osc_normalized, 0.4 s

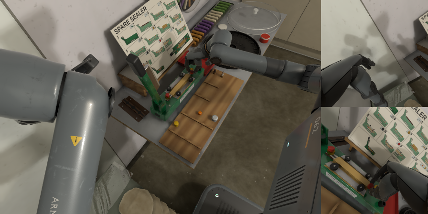R 533 -420 966, 0 0 -100, 100 -2 0, 3, tips 16 33 124, 25 60 125, 6 45 64, -14 43 57. L 583 167 1312, 0 0 -100, -100 0 0, 96, tips 17 13 122, 29 -106 123, 6 -107 125, -18 -107 121. Base. Camera 265 214 1660, 34 -44 -83, -85 -53 -7

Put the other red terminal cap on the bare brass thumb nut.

[0.102, -0.182, 0.032, -0.001, -0.004, 0.141, 1.00, 0.000, 0.000, 0.000, 0.000, 0.000, 0.000, 0.000, 0.000, 0.000, 0.000, 0.000, 0.000, 0.000, 0.000, 0.000, 0.000, 0.000, 0.000, -1.00, 0.000, 0.000, 0.000, 0.000, 0.000, 0.000, 0.000, 0.000, 0.000, 0.000, 0.000, 0.000, 0.000, 0.000, 0.000]
